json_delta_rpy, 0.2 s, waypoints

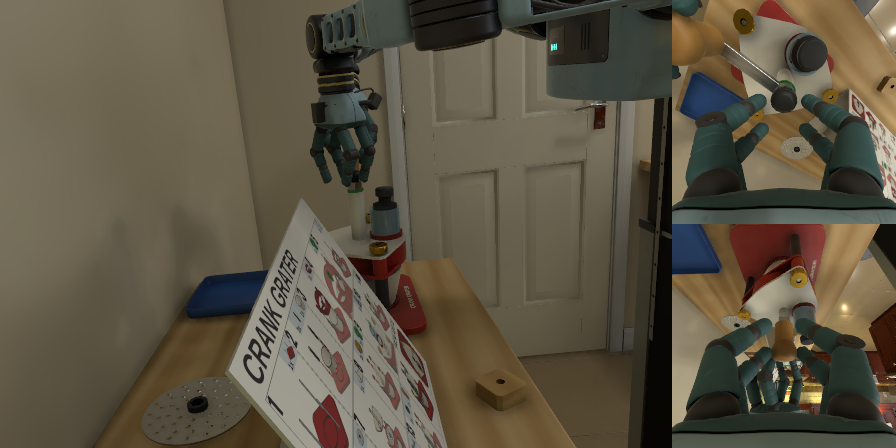R 459 -171 270, 1 53 -85, -100 2 0, 23, tips 19 -20 131, 19 19 131, -19 22 132, -19 -22 132. L 477 -53 256, 0 0 -100, -60 80 0, 35, tips 19 26 131, 19 -26 131, -19 -26 131, -19 26 131. Base. Camera 485 810 414, 2 -96 -27, -99 1 -10

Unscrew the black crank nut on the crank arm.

{"right": {"position": {"x": 0.1, "y": 0.4, "z": -0.7}, "rotation": {"roll": -0.1, "pitch": 0.0, "yaw": 0.0}, "thumb": {"thumb_x": 0.0, "thumb_y": -0.3, "thumb_z": 0.1}, "index": {"index_x": 0.0, "index_y": 0.9, "index_z": -0.1}, "middle": {"middle_x": 0.0, "middle_y": -2.2, "middle_z": -0.3}, "ring": {"ring_x": 0.0, "ring_y": 4.0, "ring_z": -1.0}}, "left": {"position": {"x": -0.1, "y": 0.2, "z": -0.3}, "grip": 0.23, "thumb": {"thumb_x": 0.0, "thumb_y": -2.0, "thumb_z": 0.0}, "index": {"index_x": 0.0, "index_y": 2.0, "index_z": 0.0}, "middle": {"middle_x": 0.0, "middle_y": 2.0, "middle_z": 0.0}, "ring": {"ring_x": 0.0, "ring_y": -2.0, "ring_z": 0.0}}, "base": {"forward": 0.0, "left": 0.1, "turn_left": 0.0}}
